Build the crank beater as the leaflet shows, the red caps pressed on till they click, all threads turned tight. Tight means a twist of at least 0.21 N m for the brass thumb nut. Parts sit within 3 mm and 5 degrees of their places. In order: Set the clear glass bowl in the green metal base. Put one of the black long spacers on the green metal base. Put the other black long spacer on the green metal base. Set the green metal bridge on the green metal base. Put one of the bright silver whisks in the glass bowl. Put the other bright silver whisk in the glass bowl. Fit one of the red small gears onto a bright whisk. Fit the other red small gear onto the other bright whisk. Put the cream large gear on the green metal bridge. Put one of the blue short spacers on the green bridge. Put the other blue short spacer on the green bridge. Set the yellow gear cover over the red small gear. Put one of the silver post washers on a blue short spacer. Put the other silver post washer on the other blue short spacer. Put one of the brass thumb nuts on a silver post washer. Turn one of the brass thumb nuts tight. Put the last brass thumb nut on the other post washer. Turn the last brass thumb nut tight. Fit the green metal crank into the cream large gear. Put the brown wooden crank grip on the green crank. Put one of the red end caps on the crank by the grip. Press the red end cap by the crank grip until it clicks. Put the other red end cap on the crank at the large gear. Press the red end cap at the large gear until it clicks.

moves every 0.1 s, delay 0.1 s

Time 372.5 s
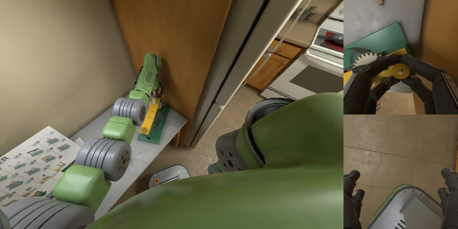C560 R580773208537588471450492414126t518426647i518574647m482574647r482426647e551643243 L477656381500600500560501580001t520507646i518490646m482493646r482508646e464590305 E480560

L499499498500445500500t499507500i500494500m500493500r500507500
L499499498500444499500t499509500i500490499m500489500r500511500
L499499499500444500500t499507501i500490500m500489500r500511501
L499500498500444500500i500495501m500495501r500507501
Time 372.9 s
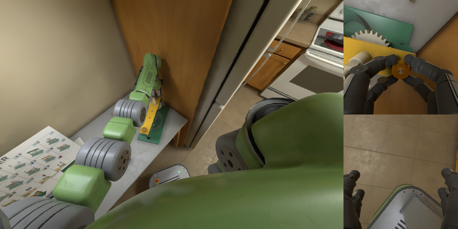C560 R580773208537588471450492414126t518426647i518574647m482574647r482426647e551643243 L477656381500600500491500600013t519514646i518486646m482486646r482514645e464592304 E480560

L500499499500445500500i500499501r500501501
L500500498500445500500i500501500
L499498499500445500500m500501500r500498500
L499499498500445500500i500501500
